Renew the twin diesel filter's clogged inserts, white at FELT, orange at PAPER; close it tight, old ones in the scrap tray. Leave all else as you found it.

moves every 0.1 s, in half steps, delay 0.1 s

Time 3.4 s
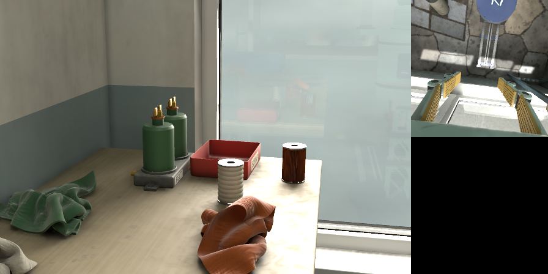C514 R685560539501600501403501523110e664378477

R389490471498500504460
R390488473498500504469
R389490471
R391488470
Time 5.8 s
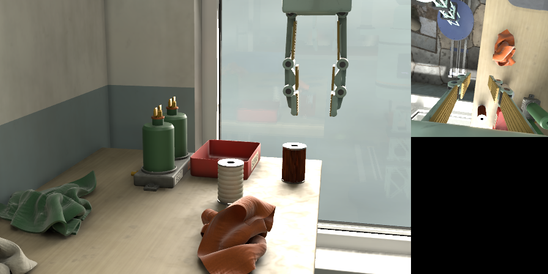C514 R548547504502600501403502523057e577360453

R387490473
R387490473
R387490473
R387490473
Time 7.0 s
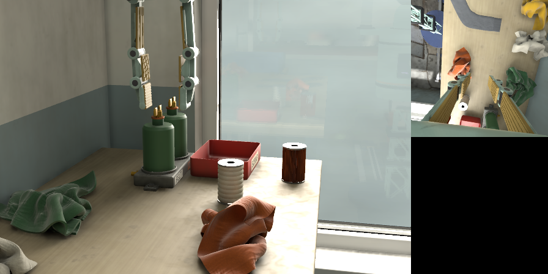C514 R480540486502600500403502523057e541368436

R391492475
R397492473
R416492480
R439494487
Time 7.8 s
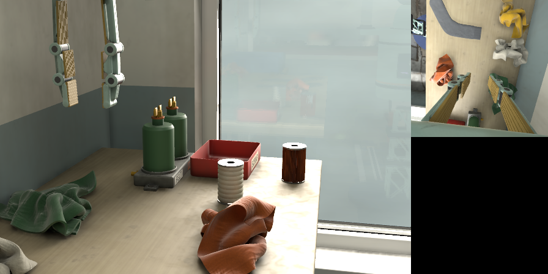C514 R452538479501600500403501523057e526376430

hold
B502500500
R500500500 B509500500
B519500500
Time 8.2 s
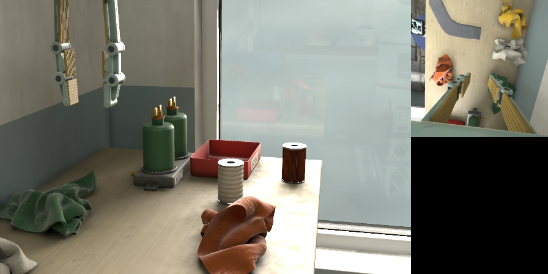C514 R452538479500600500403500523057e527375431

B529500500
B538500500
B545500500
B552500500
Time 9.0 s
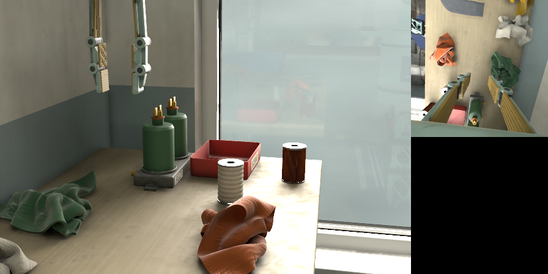C514 R461538516500600500403500523057e534375463

B568500500
B568500500
B566500500
B562500501
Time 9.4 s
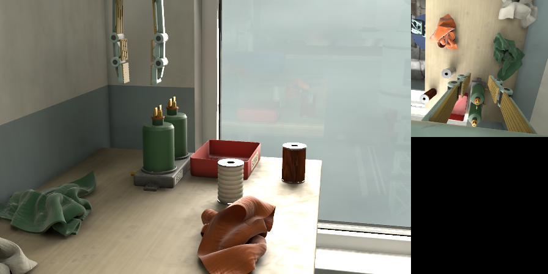C514 R467538543500600500403500523057e541375491

B556500500
B550500500
B543500500
B536500500
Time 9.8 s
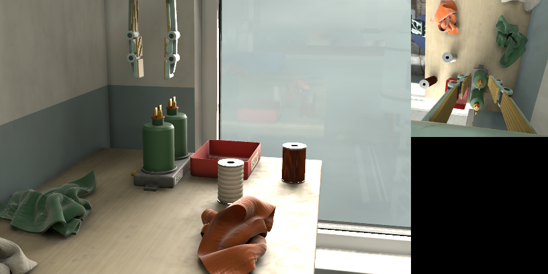C514 R472538565500600500403500523057e546376515

B527500500
B517500500
B507500500
hold
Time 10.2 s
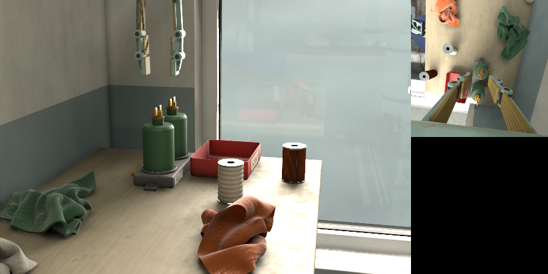C514 R474538575500600499403500523057e549376526

hold
R501518502500500500500 B501500500
R500534504
R500544507
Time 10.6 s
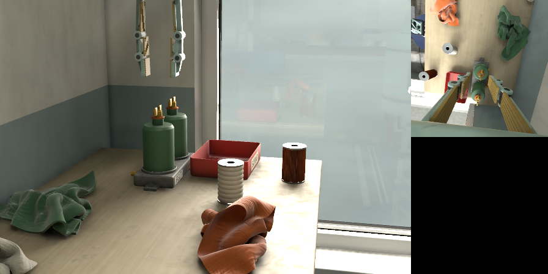C514 R475540575500600500403500523057e548376527

R500538504
R501526502
R501518502
R500508500
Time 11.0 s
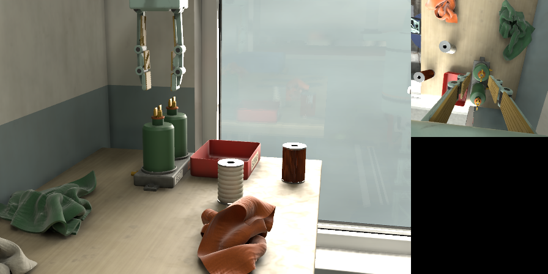C514 R475547576500600499403500523057e545380530

R500504500
R498502501
hold
hold
R496518500500502500482
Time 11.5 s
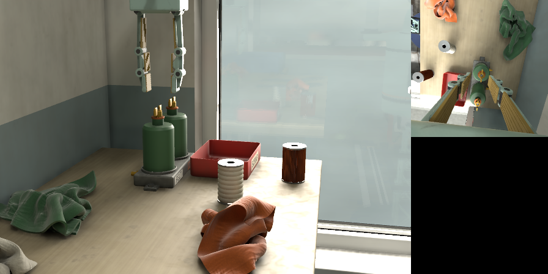C514 R475548576500600499403500523057e545381530

R492536503
R488556503
R489560502
R494548499
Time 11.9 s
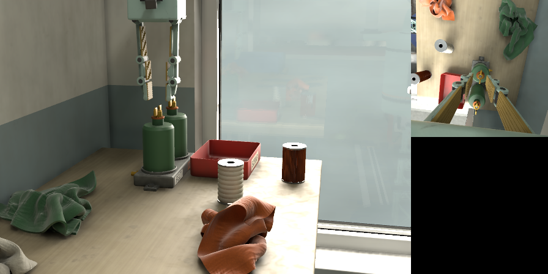C514 R473554577500600499403500524039e542385532

R497534499
R500514500
hold
hold
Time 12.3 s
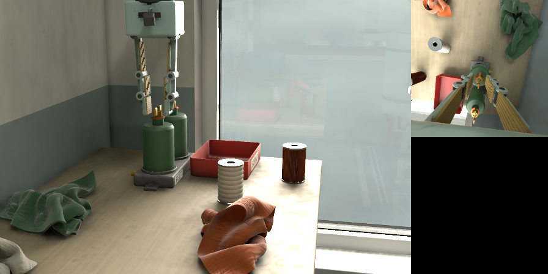C514 R472562577500600499403500524039e538390534

R502498499500500500460
hold
hold
hold
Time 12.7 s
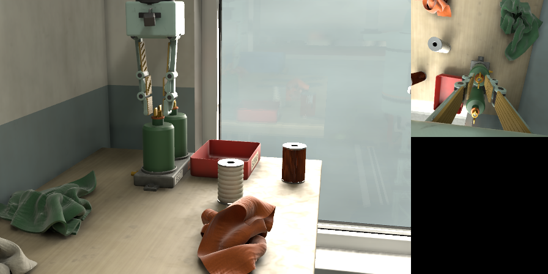C514 R472562577500600499403500524028e538390534

hold
hold
R500500500500494500500
R500500500500466500500
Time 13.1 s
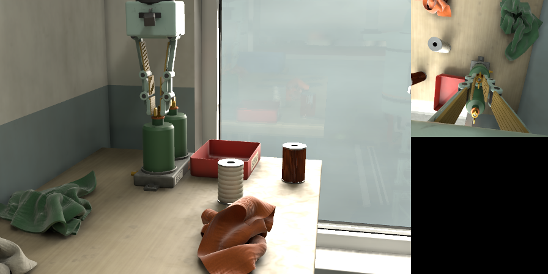C514 R472562577500600499403500524019e538390534

R500500500500434500500
R500500500501418502500
R500500500501414502500
R500500500500414500500
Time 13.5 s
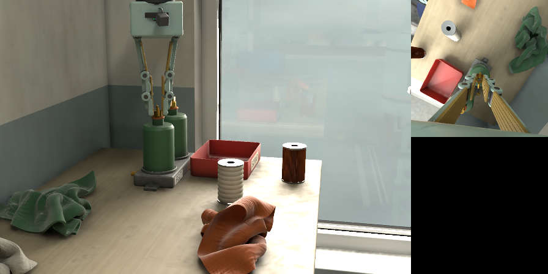C514 R472562577500600500403500478019e538390534

R498500501500414500500
R498500501500416500500
R500500500501416502500
R500500500501414502500
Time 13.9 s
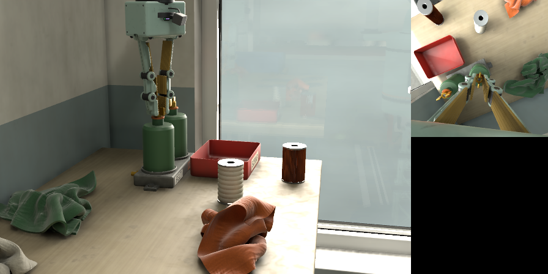C514 R472562577500600499434500425019e538390534

R498500501501414502500
R498500501500414500500
R498500501500416500500
R498500501500420500524
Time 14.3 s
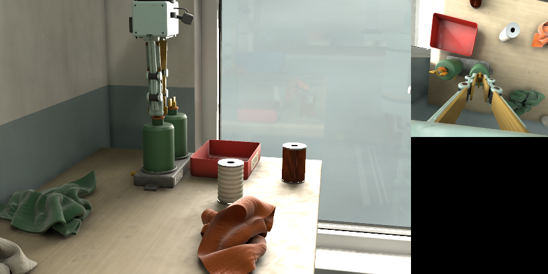C514 R472562577500600500490500401019e539389534

R498500501500448500500
hold
hold
hold
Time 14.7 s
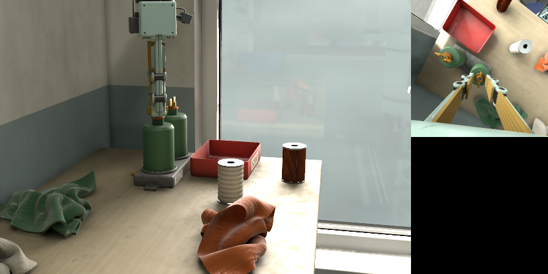C514 R472562577500600499520499402043e538390534

hold
R497500495500500500514
R476500477500502500500
R456500457
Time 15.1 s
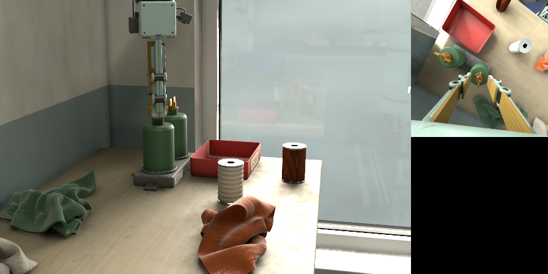C514 R472562576500600499520499402057e538390534

R463500446500502500500
R486500449500504500500
R513498454
R530498457498504501500
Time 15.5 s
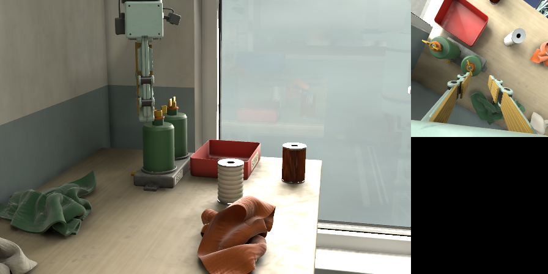C514 R466562566500600500517500401058e534390528

R550498475
R564498499498504501500
R566500522
R555500534499504498500
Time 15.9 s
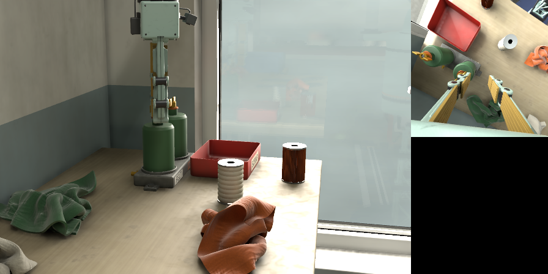C514 R476562562499600500515500401057e538384525

R531500544
R504500547498504497500
R472500542
R450500532501504497500
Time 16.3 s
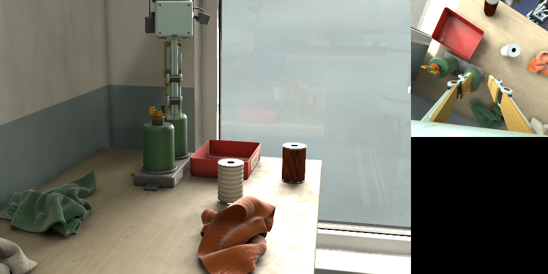C514 R481562571499600499513499401057e543384531

R434500516
R424502496502502503500
R439502475502502503500
R460500459502502503500
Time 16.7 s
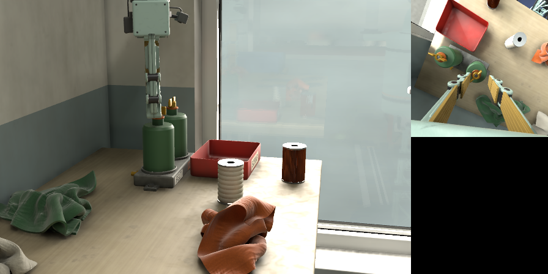C514 R469562573501600499511498401058e537390532

R483498451502502503500
R504498450501504502500
R533498462
R555500479498504501500
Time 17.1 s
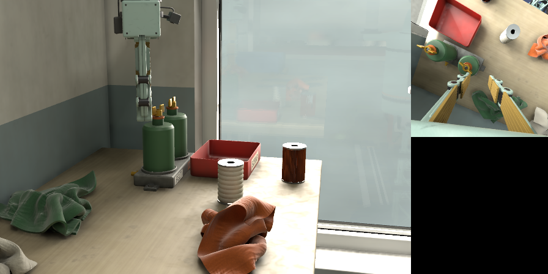C514 R466561564500600500508500400058e534389526

R570498498
R569498511497504499500
R547500529
R525500546499504498500
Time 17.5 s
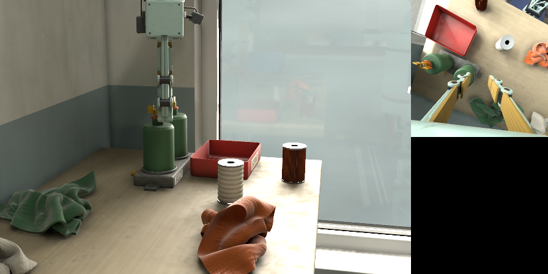C514 R479561563499600500506500400057e540383526

R496502553499504498500
R481502548
R483500530
R491500513
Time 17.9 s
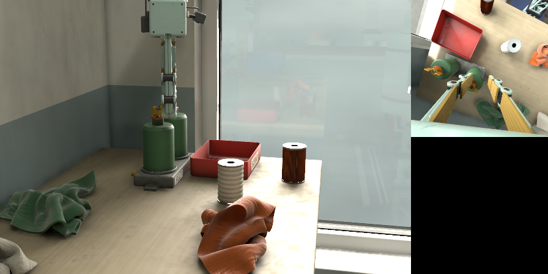C514 R479561573500600499504499400057e542385532

hold
hold
R469500501500502500500
R441500500500504500500
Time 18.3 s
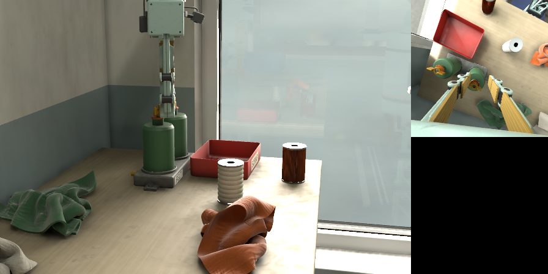C514 R478561574500600499504499400058e541386533

R425500491
R435500477501502502500
R462498463501502502500
R485500455501504502500
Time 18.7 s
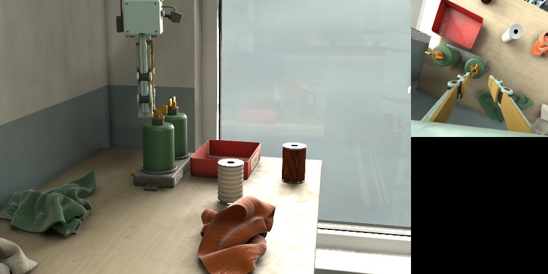C514 R465561571501600499502499400058e535391531

R513498454
R535498458499502503500
R556500473498502501500
R567498493498504501500
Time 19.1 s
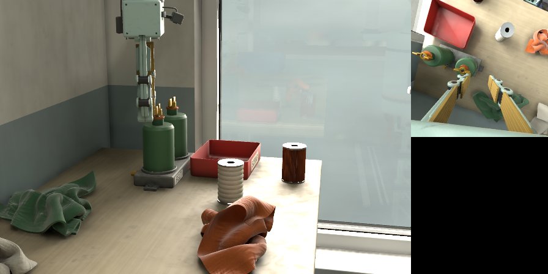C514 R468561562500600500500500400058e535388525

R565500516
R548500534498504497500
R525500546498504497500
R499500550499504498500
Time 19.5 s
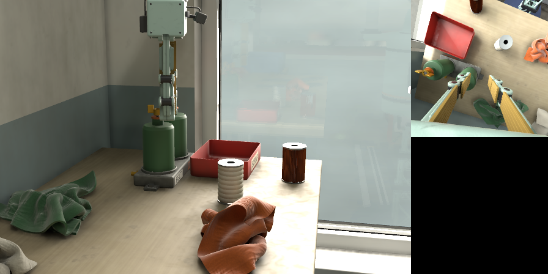C514 R480561566499600500498500400058e541383527

R472500542499504498500
R450500532
R430500517502504499500
R426502500
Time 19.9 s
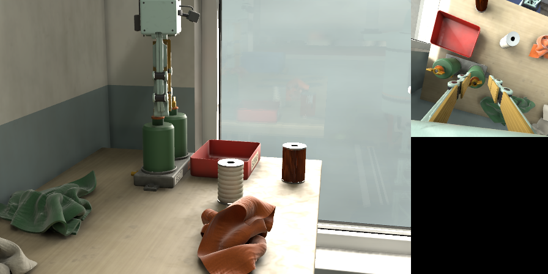C514 R474561574500600498495498400058e540387532

R442500480503502501500
R466500462502502503500
R486498449502504503500
R507498448
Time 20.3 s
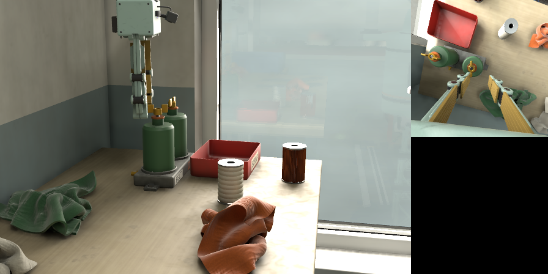C514 R464561569501600499493499400058e534391529

R535500461
R559500477498502501500
R570498498498504501500
R569498511497506499500
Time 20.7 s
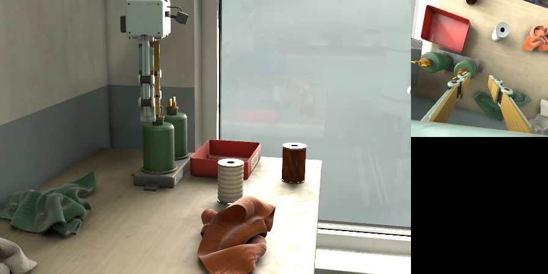C514 R471561562499600501491500400058e536386525

R546500527
R521500544498504497500
R492500550
R472500549499504498500
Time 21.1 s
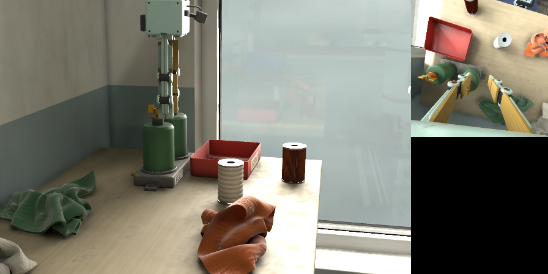C514 R479560568499600499488499401057e542383529

R450500537
R429500522501502502500
R430504495503502501500
R447500484
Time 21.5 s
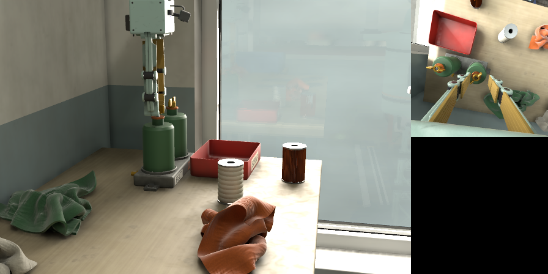C514 R469560574501600498486498401058e538389532

R494500502502502503500
R533500526
R547498529
R531498516
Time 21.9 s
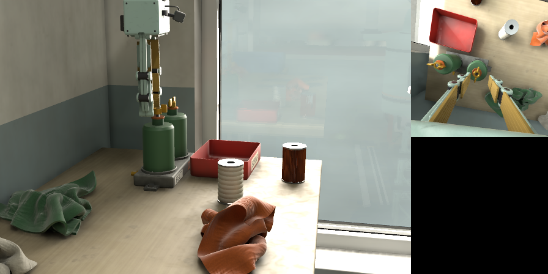C514 R470561576500600499485499401058e536390532

R514500503
R506502501501500497500
hold
hold
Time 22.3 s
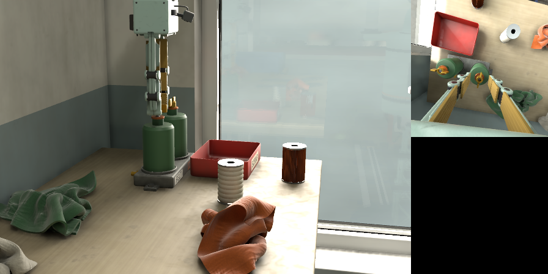C514 R472561577500600499485499401058e539389534

R500500500500500500460
R500500500500500500460
R500500500500500500460
hold
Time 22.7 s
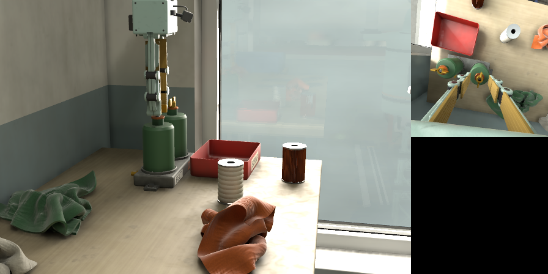C514 R472561577500600499485499401054e539389534

R500500500500500500460
R500500500500500500466
hold
hold
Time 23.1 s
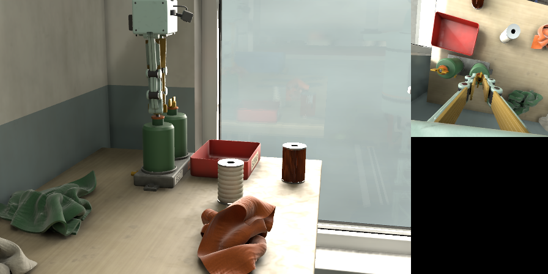C514 R472561577500600499485499401019e539389534

R500496500
R502476499500502500500
R502454496500506500500
R510438479500514500500
R518446458500524500500
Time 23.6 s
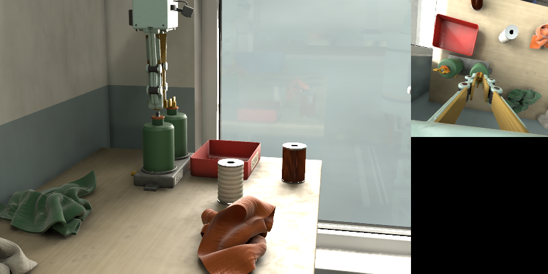C514 R472556577499600499483499401019e541386532

R526478441499530498500
R531516433499532498500
R528554439498534497500
R525572446498534497500
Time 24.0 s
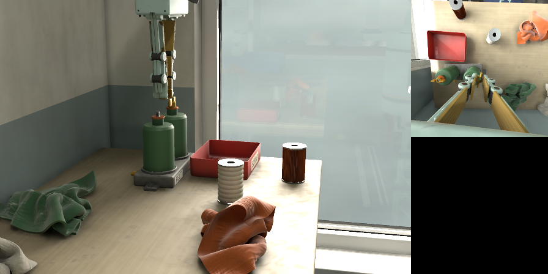C514 R477551566499600500464500407019e545378525

R521580451497534499500
R521582455497534499500
R518582462498534501500
R514590470500534500500
